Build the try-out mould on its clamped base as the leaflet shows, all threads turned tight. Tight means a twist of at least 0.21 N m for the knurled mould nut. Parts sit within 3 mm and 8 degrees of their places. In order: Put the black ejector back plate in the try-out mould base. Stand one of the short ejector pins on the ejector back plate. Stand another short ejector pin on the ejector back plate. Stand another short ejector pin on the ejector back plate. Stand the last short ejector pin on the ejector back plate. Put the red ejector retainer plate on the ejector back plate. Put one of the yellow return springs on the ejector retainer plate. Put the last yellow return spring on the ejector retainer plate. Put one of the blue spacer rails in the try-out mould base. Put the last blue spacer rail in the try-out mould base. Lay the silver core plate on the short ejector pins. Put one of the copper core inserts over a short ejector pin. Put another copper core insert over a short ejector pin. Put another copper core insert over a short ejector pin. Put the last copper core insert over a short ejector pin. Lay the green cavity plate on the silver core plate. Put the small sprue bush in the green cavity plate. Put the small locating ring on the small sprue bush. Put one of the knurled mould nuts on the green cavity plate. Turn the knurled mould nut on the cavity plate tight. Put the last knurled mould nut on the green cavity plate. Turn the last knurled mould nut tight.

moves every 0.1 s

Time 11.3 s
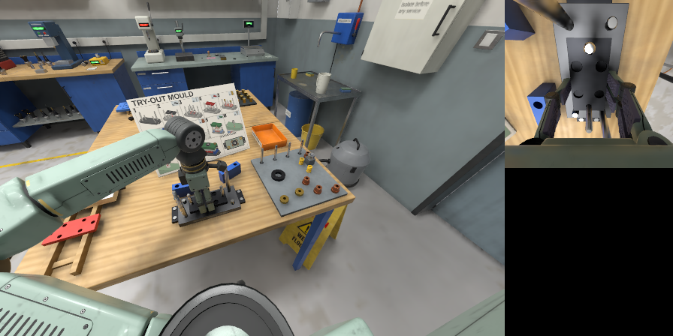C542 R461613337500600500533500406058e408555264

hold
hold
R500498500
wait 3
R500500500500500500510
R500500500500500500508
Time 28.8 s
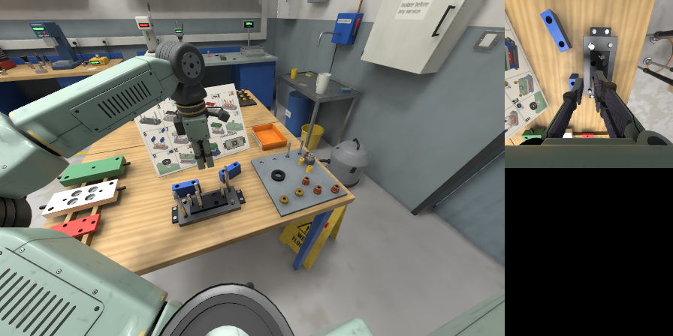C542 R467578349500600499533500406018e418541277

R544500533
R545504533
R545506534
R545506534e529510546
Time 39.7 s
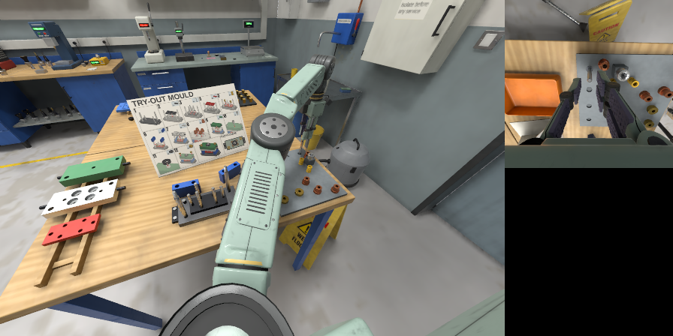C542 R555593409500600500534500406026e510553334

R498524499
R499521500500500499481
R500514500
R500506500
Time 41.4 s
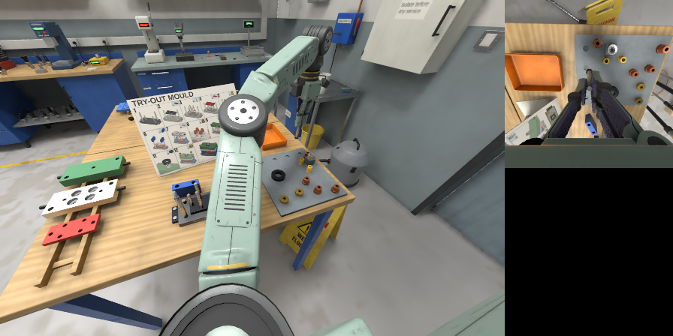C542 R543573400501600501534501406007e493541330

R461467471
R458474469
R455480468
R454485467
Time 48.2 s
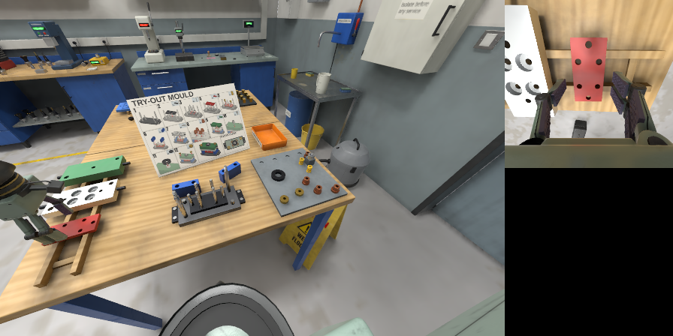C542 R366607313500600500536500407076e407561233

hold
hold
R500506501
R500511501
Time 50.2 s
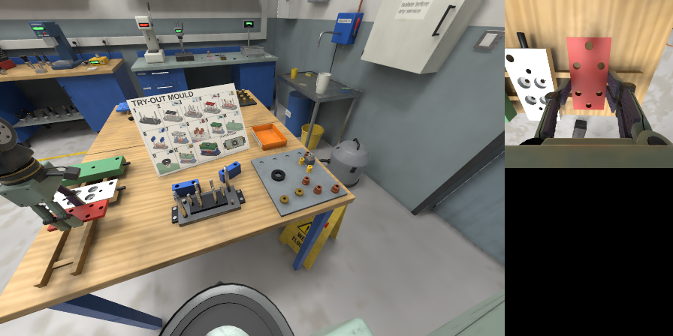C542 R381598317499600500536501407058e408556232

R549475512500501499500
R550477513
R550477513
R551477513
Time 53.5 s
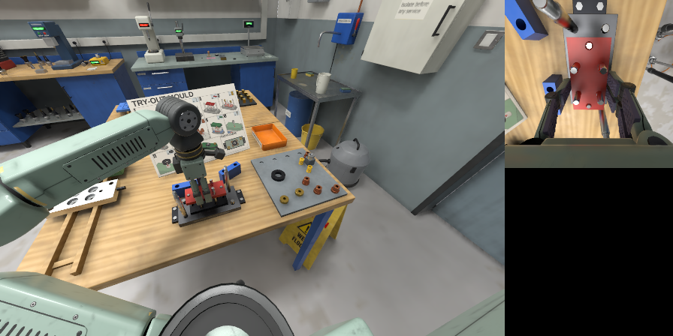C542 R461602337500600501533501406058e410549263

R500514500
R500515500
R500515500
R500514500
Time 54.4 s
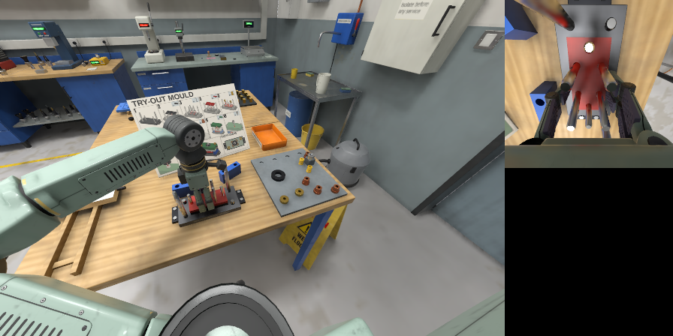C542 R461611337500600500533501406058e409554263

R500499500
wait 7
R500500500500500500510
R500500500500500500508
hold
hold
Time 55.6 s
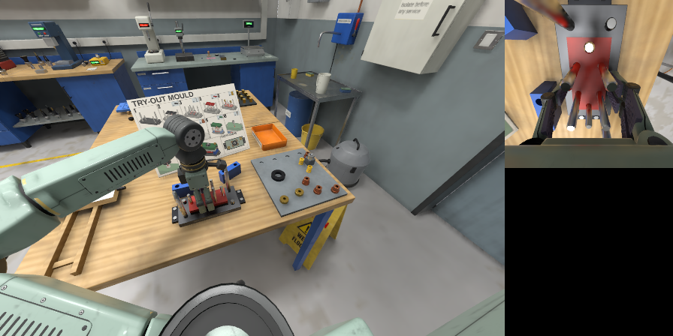C542 R461611337500600500533500406066e409554263

R500497500
R500486500
R500473499
R501459500
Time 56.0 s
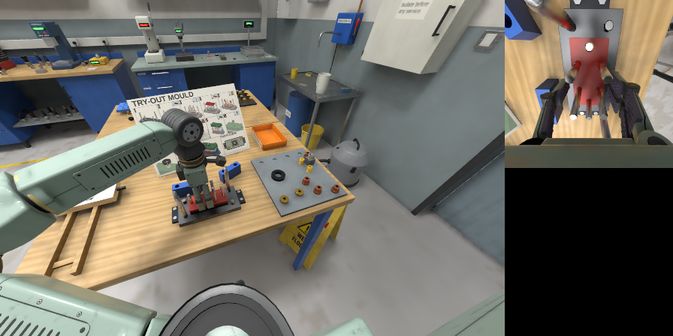C542 R461606337500600501533501406066e409551263

R502451501
R506448503
R513449505499499500466
R525457510499498500500
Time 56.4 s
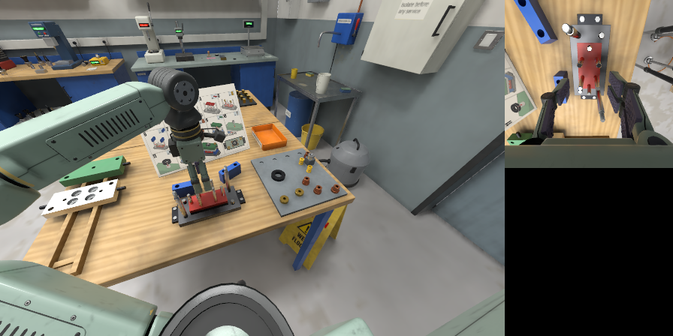C542 R463585338500600500534501406066e413542265

R537468516500497500500e517484535
R547484521500497500500e518494546
R552499522500497500500e520498549
R554508523500497500500e522506553
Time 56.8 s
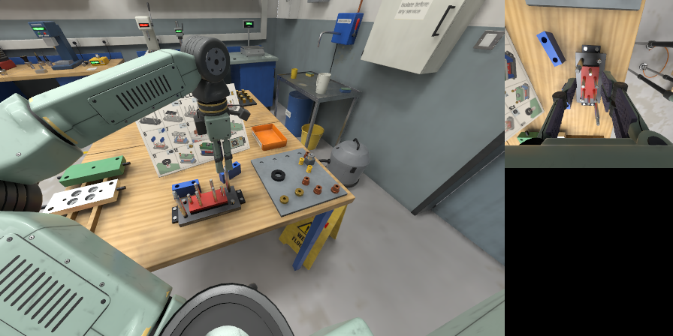C542 R481577346500600500537500407038e421537281

R555510523500496499500e525505550
R553513523500496499500e528504546
R553513523501496500500e530510547
R553515522501497500500e533512545
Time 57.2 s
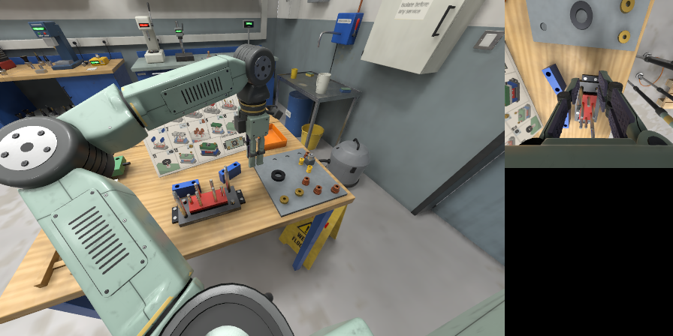C542 R503582355500600500542500409032e433540302

R554516523501497499500
R553516523501496499500
R553516523501496499500
R553517523500496500500
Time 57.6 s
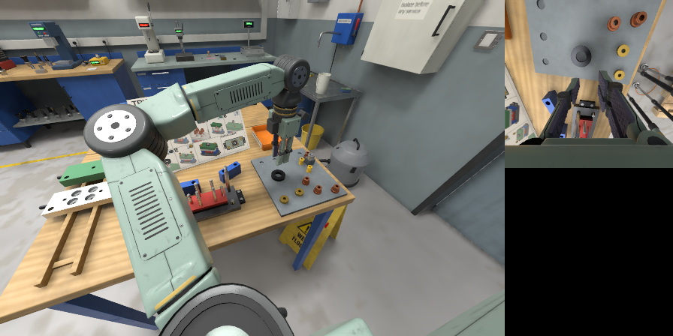C542 R525588364500600500547500412032e449541317

R553517523501497500500
R551517522501497499500
R548517520501497499500
R542519519501497499500
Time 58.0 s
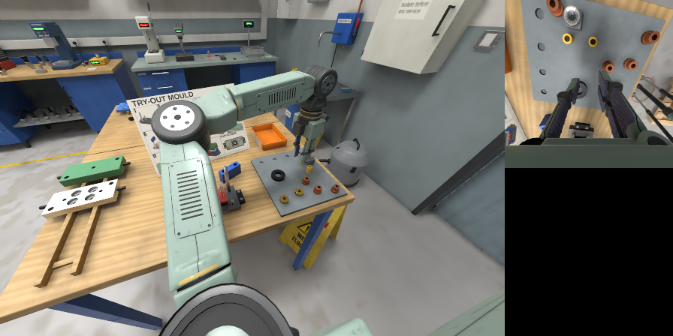C542 R545594373500600499551499414032e468544328

R537521517501497500500
R527522513
R519521508
R508513504501499499500
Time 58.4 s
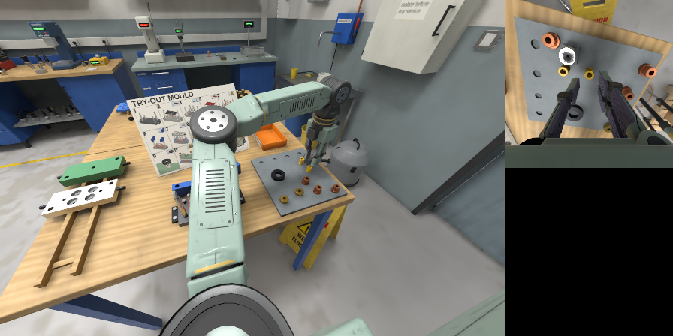C542 R558603378500600499553500415032e480549332

R502506501
hold
R500500500
hold
hold
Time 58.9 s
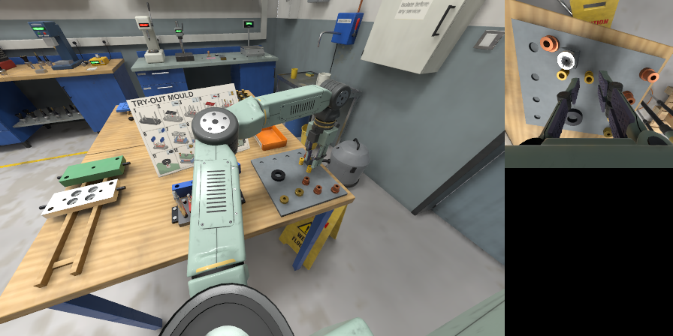C542 R558604379500600500554500416032e480550333

hold
R500501501
hold
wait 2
R499507498
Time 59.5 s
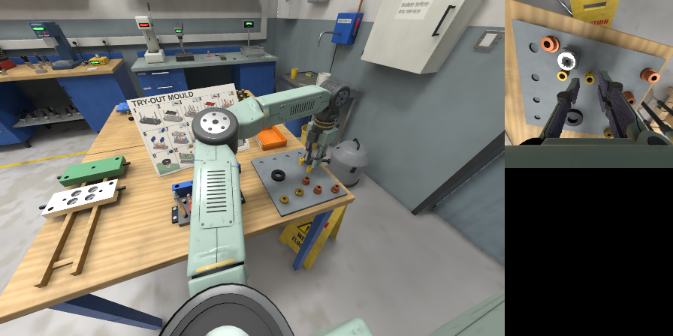C542 R558605379500600500554500416032e480550333

R498515497
R497520498
R499518500500500500480
R500512500
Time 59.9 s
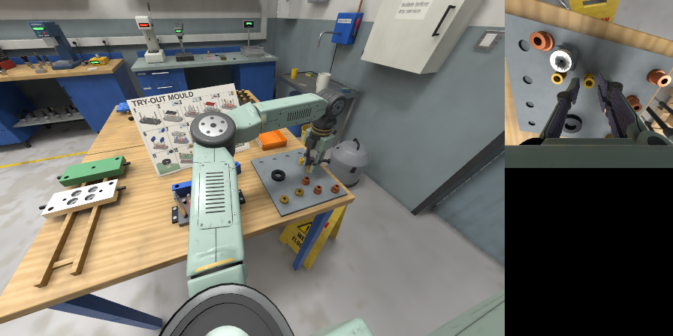C542 R558611378500600500554500416031e479553333

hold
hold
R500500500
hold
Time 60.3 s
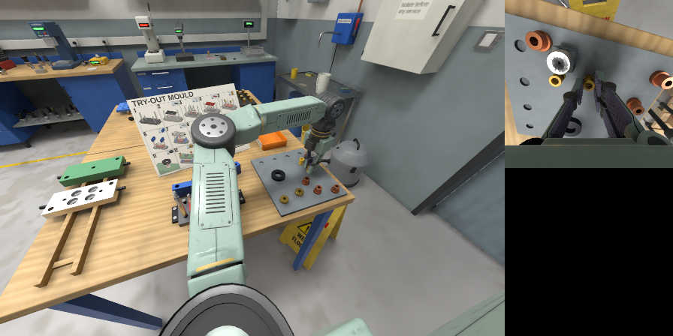C542 R558613378500600500554500416017e478553334

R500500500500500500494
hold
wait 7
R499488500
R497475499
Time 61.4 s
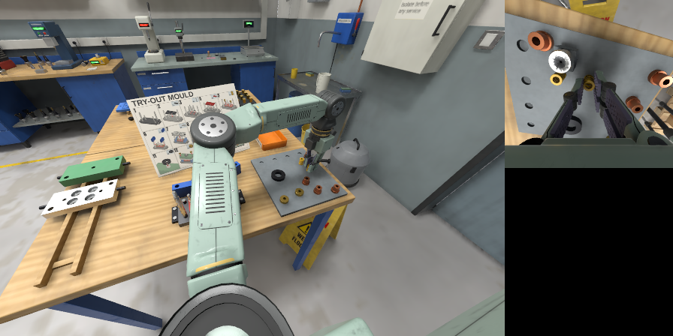C542 R557610378500600500554500416017e478553333

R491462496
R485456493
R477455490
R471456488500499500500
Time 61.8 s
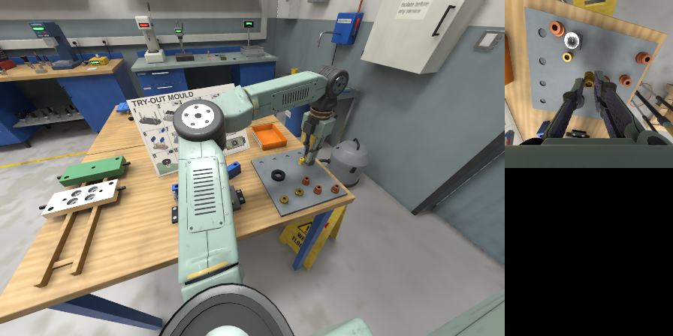C542 R550592375501600501554500416018e474545329

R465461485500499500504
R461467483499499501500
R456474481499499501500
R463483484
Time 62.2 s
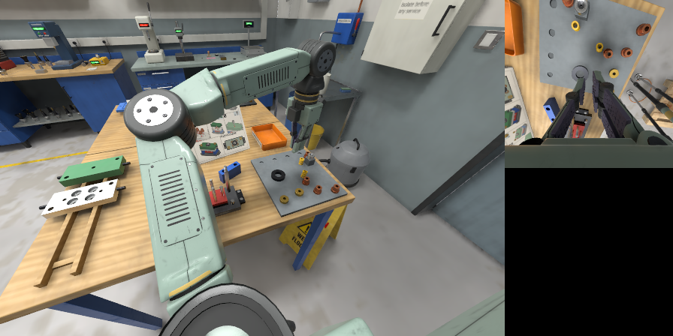C542 R534579368500600501555501417012e461537321

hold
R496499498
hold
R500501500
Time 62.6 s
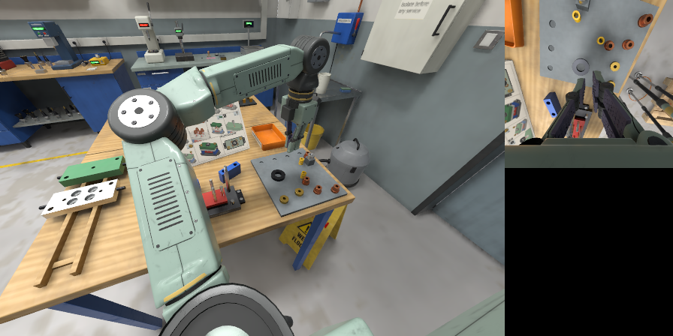C542 R531578367500600501555500417012e457536319

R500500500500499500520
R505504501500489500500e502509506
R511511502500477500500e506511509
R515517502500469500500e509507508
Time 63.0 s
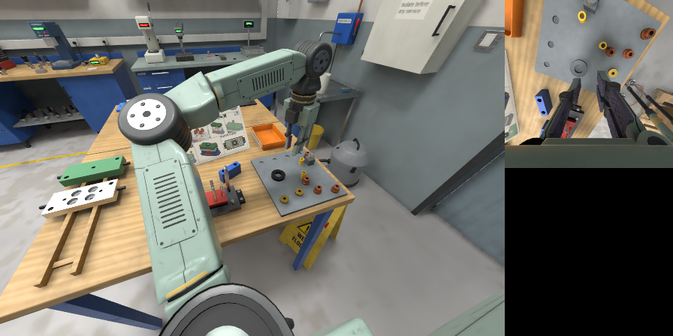C542 R534581367500600500572500430031e458539321

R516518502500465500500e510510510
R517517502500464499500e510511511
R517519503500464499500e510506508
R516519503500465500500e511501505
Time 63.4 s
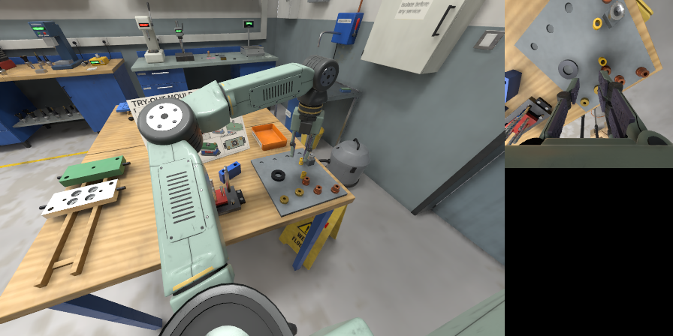C542 R541589368500600500596500474032e462542324

R517520502500464500500e511510509
R517522502500464499500e510514510
R516524503500465499500e510510508
R513526502500470500500e509507506
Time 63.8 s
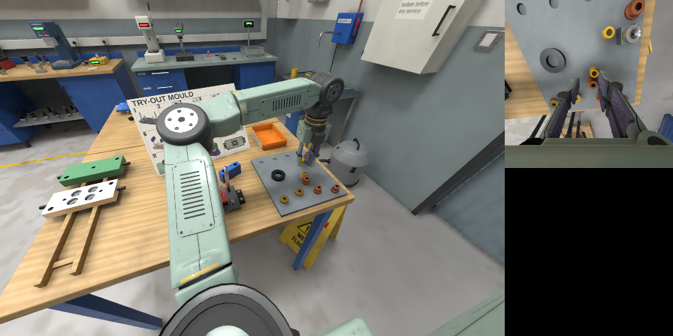C542 R548598369500600500597500524032e467546328

R510525501500478500500
R506519500500487500500
hold
hold
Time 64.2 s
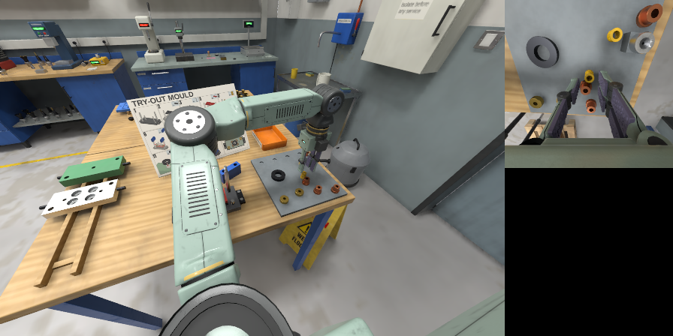C542 R550605369500600500592500539032e469548329

R500500500
hold
R500507501
R500514500500499499500
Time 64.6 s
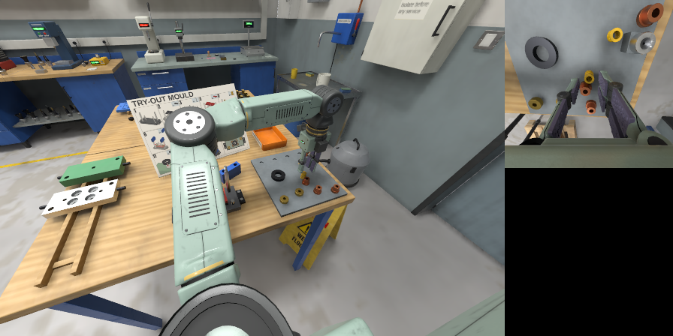C542 R550606369500600500592500539032e469548330

R500519500
R499519500500500500480
R500513500
R500507500
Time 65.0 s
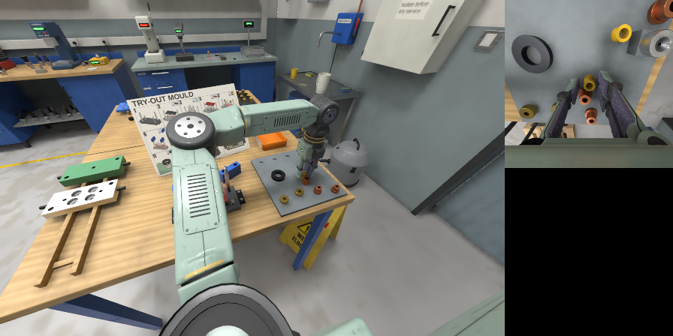C542 R550613369500600500592500539032e468551330

R500502500
hold
hold
hold
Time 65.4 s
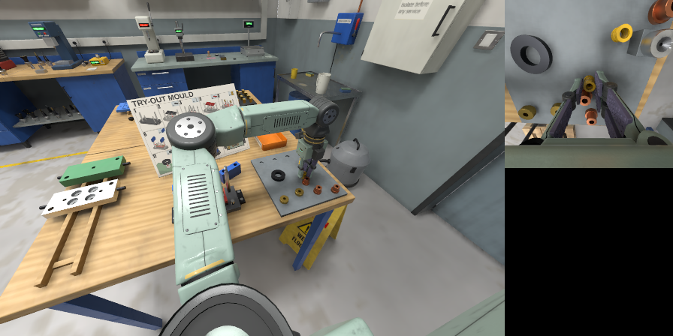C542 R550613369500600500592500539017e468551330

hold
hold
hold
R500500500500500500494
hold
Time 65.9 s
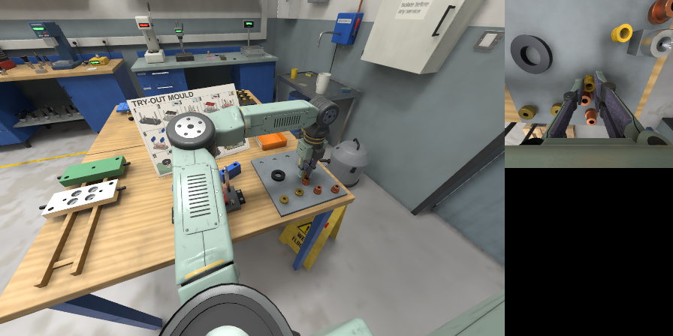C542 R550613369500600500592500539017e468551330

hold
R500488500
R498475499500501500500
R492461497500504500500
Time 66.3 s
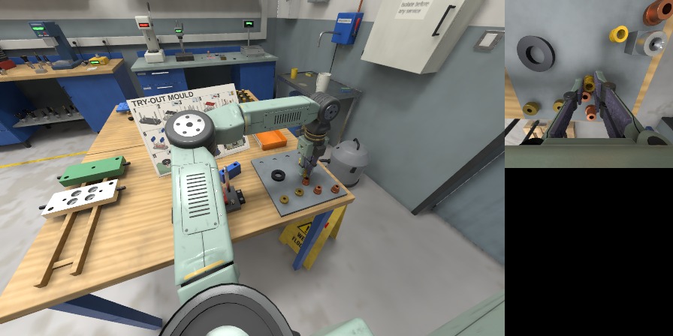C542 R550608369500600500592500539017e468549330

R485456495500507500500
R477453493500511500500
R471454490500515500500
R465460487500518501500
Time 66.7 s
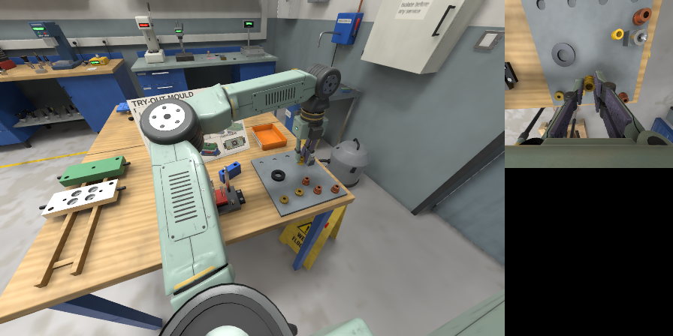C542 R541590366501600501597499525017e461542324

R459467485499521501500
R455475484499523501500
R452482483499524500500e462507480
R448488481499526500500e460513478
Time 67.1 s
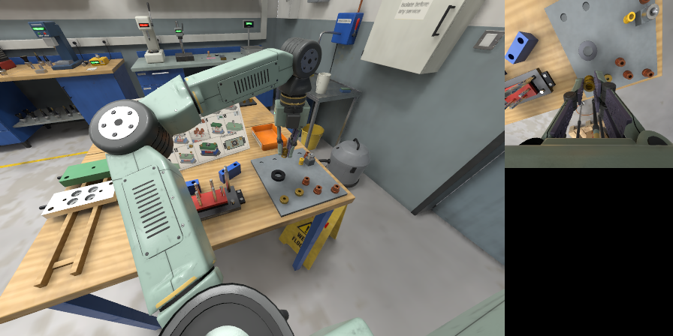C542 R523578360501600501600499493017e447541315

R448493481499527501500e461516477
R447496481500528501500e462516474
R448498482500527501500e463507466
R447501481499526501500e465499458
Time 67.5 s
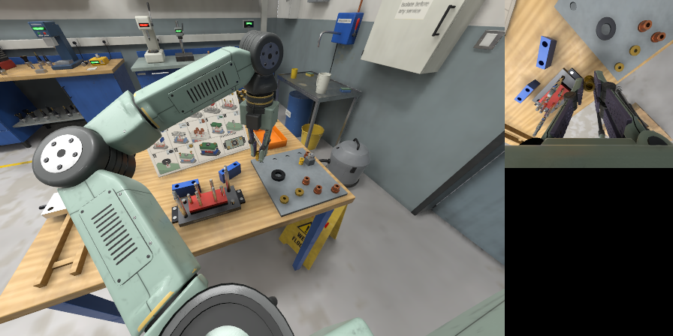C542 R502576352501600501590500456017e431546304

R447503481499526501500e467501457
R449507482499526500500e470505457
R454513484500524500500e474507459
R466524487500518501500e481504464
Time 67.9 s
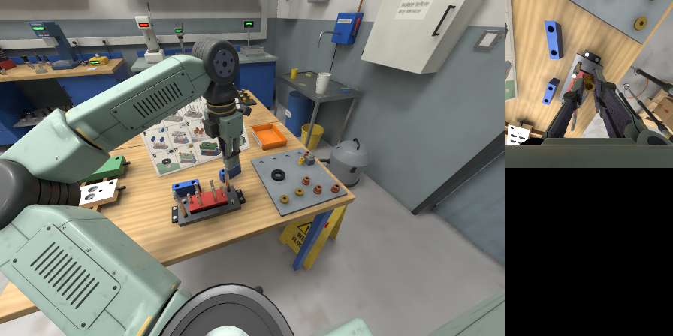C542 R481578344501600501568500427017e418547285

R478532492500512501500e486507475
R489535496e490511486
R496529499
R500518499500500500500
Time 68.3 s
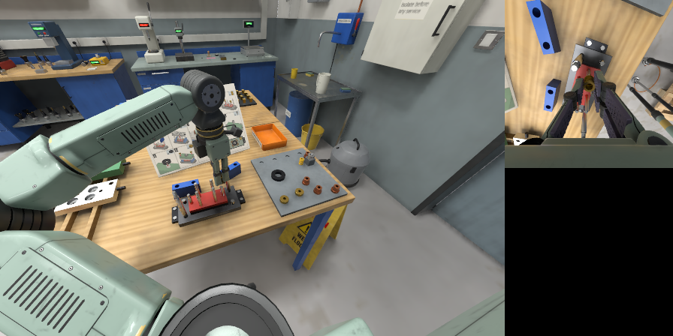C542 R475591342500600500560500420017e414551279

hold
hold
R500500500
hold
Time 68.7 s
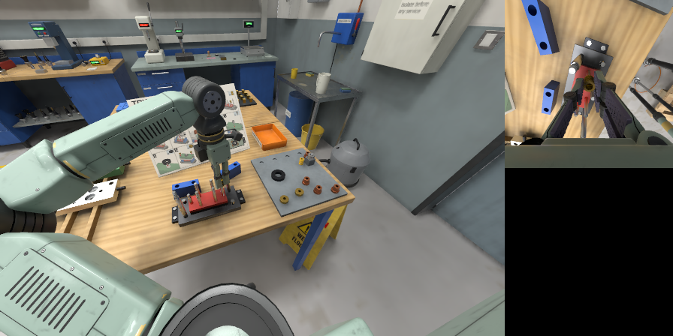C542 R475593342500600500560500420017e413552279

R499503501
R499505501
R499508501499500500500
R500510501
